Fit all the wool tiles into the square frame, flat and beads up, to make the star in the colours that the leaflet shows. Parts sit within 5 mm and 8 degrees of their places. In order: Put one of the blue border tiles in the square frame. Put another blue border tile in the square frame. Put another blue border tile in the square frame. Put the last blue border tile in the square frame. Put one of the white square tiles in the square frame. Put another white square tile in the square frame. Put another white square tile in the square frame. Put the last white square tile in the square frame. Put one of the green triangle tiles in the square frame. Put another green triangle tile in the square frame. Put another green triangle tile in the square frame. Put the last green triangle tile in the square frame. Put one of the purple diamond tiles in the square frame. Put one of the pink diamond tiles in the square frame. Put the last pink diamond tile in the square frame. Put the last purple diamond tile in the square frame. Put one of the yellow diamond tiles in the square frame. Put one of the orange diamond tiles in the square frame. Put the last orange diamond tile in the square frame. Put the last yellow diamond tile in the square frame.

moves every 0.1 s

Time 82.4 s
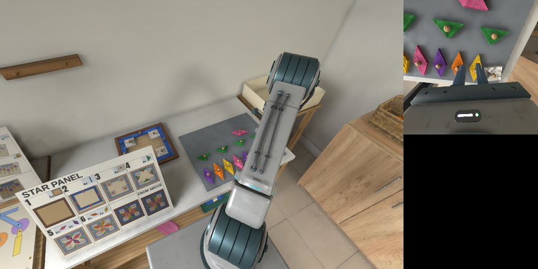C548 R580684397501600499577500564024e553558346

R556501502500499499500
R546503501500499499500
R534504501
R519506501
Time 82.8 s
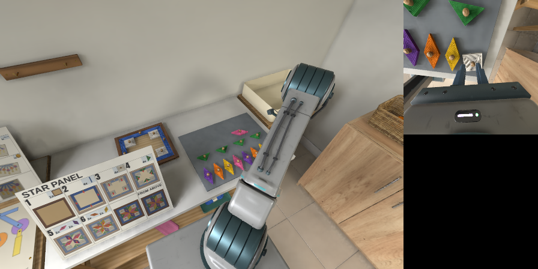C548 R597686398501600499577500564024e564564345

R508508501501500500500
hold
hold
hold
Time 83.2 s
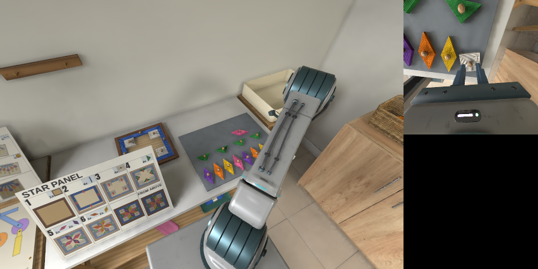C548 R598687398501600500576499564024e566566345

hold
R500500500
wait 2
R500507499
R500513499
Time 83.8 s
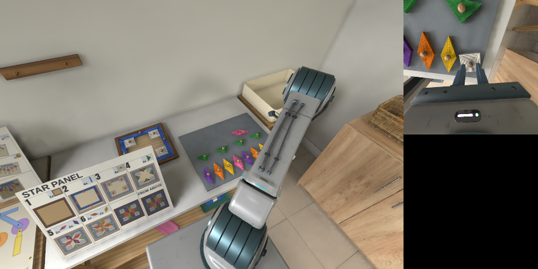C548 R598689398501600500576499564024e566566345

R500514499
R500511500
R500506500
hold
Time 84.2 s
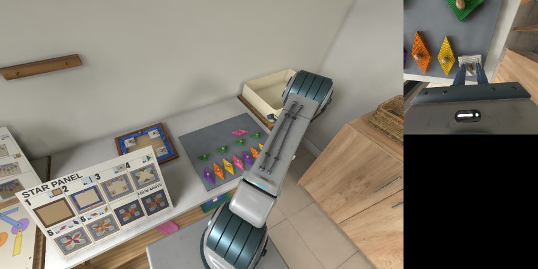C548 R598693398501600500576499564024e567569347

hold
hold
R500500499500500500476
hold
hold
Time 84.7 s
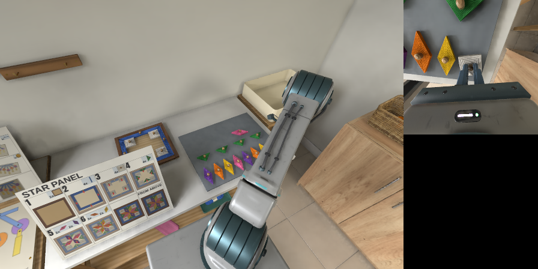C548 R599693397501600500576499564012e567569347

hold
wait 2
R500488500e494492499
R497476500
R480473498
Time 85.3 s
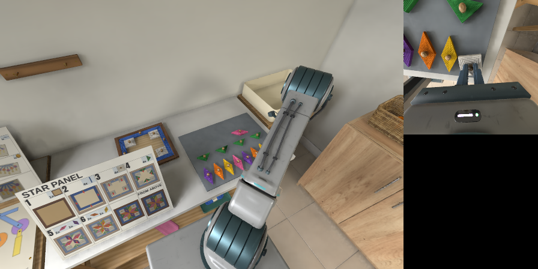C548 R597687397501600500577499564012e565566346

R462479496500501500500
R450487495
R446493494499502500500
R445498494
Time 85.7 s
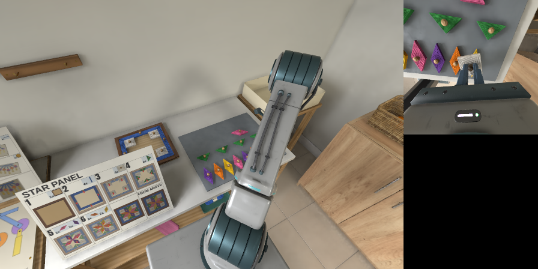C548 R576682395502600500578499563012e554556345

R444500494500502501500
R445500493500502501500
R445500493500502500500
R445500494500502500500
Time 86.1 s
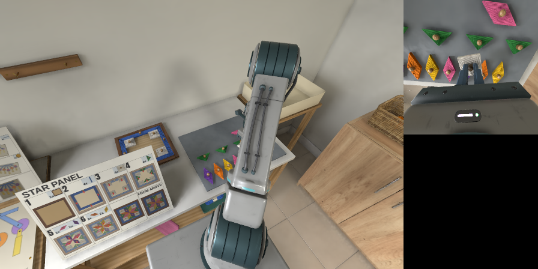C548 R553682392501600500580499560012e540551345

R444500494500503500500
R445500494
R445500494499502501500
R445500494499502501500
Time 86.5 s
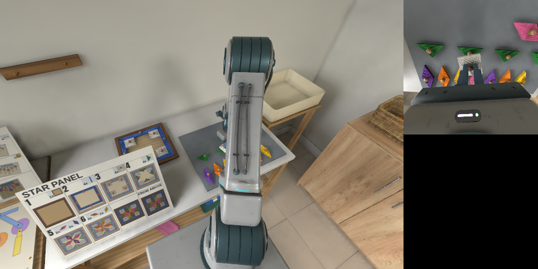C548 R530682390501600499582499558012e526548346

R445500493500502501500
R445500493500502500500
R445500493500502500500
R445500494500502500500
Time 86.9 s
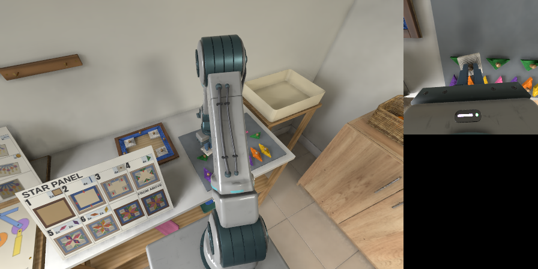C548 R507682387501600500583499555012e510547344

R445500494500502501500
R445500493500502501500
R445500493500502500500
R445500494500502500500
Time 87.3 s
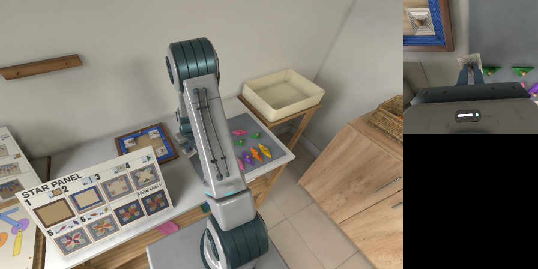C548 R483682385501600500585499552012e495548341

R445500494500502500500
R445500493500502501500
R444500493500502501500
R445500494500502500500
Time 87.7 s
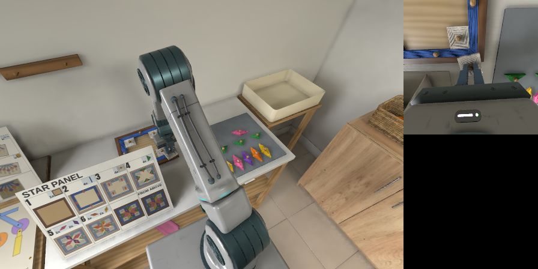C548 R460682382501600500587499550012e482551337

R445500494500502500500
R446500493500502500500
R445500493500502501500
R445502494500502501500
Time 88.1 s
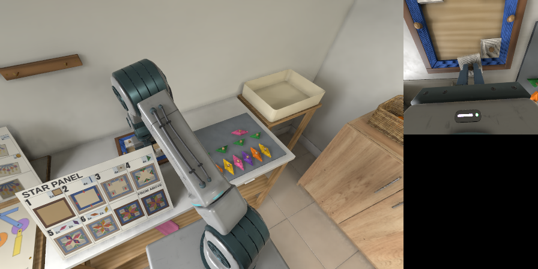C548 R437682380501600500588499547012e469556332

R447503494500502500500
R456504495
R468506496500501501500
R483508498
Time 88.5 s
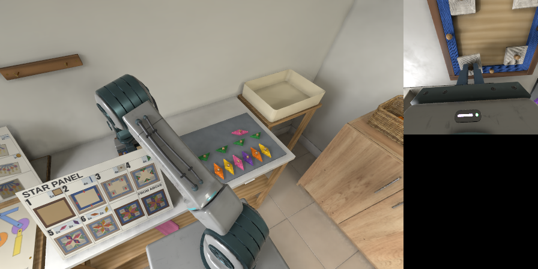C548 R420685378501600500589499545012e459563329

R494508500
R499506500
hold
hold
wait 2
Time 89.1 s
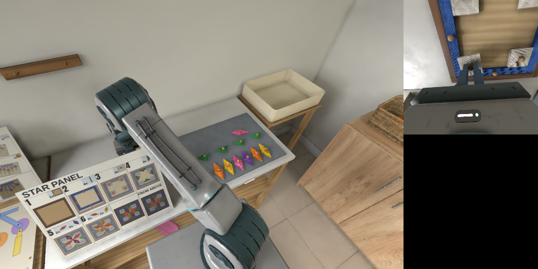C548 R419687378500600500589500545012e458565330

R501499501500504499500
R501498501500507499500
R500499501501509499500
R500499501501508499500
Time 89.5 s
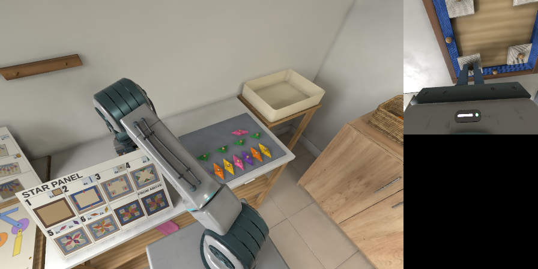C548 R419686378502600500593498538012e457565329

R500499501500505500500
hold
hold
hold
hold
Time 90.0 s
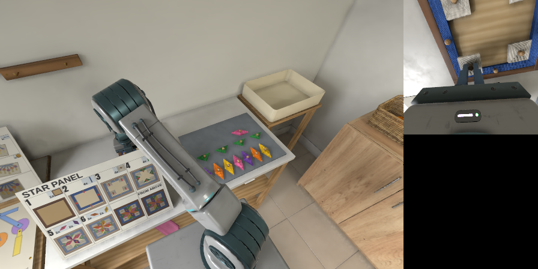C548 R419686378502600500594498533012e457565329

R501506500
R500512500
R500514500
R500512500
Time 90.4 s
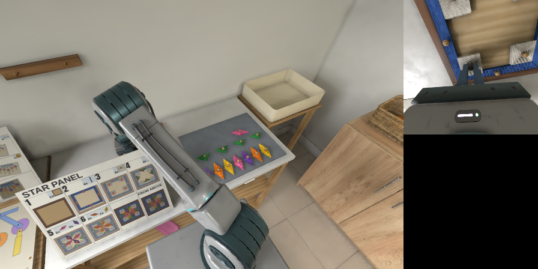C548 R420690378502600500594498534012e456568330

R500508498
R500506497
R500505497
R500504499
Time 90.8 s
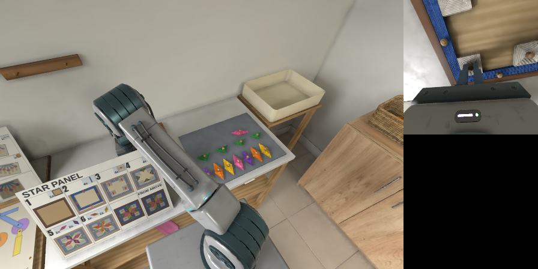C548 R419693377502600500594498534012e455569330

hold
hold
R500501500500501499512
hold
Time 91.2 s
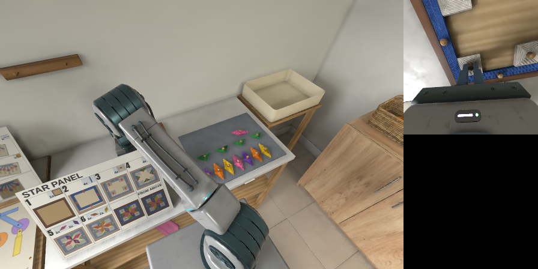C548 R419693377502600500594498533020e454569330

hold
hold
hold
hold
R500492500
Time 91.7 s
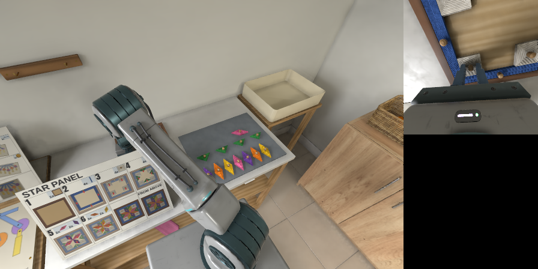C548 R419693377502600500594498533024e454570330

R503484500
R516480501500499500500e510481496
R532482502e517477499
R546487503500498500500e524476504
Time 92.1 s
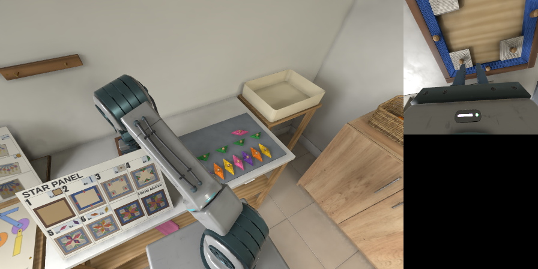C548 R428686378502600500594498534024e459563329

R553493504500498500500e528478508
R555497504499498500500e529482511
R555499504499498500500e529485512
R555499504500497500500
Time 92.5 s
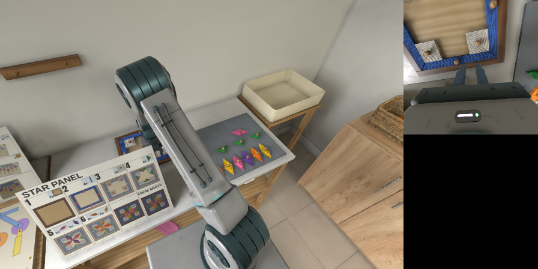C548 R451684379502600500593499537024e471554333

R555499504500497500500
R556500504
R556500504500498500500
R555500504500498500500
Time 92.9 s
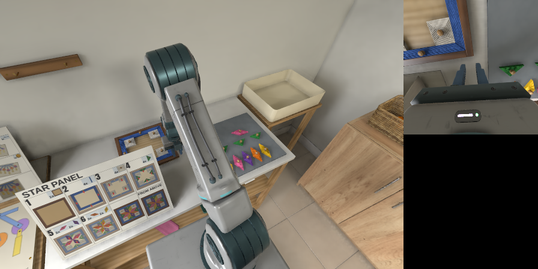C548 R475684381501600500592499540024e485550338

R555500504500497500500
R555501504
R554501504499498500500
R545502503
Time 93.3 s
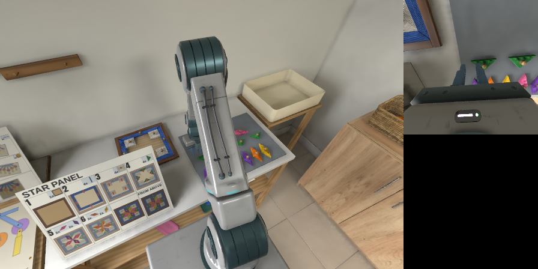C548 R497685382501600499590500543024e500548343

R534504502500499499500
R519507501
R507508500
R501506500
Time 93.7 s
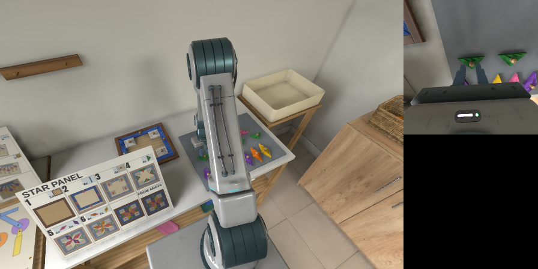C548 R504687383501600499590499544024e506549345

R500502500
hold
hold
hold
R502506500
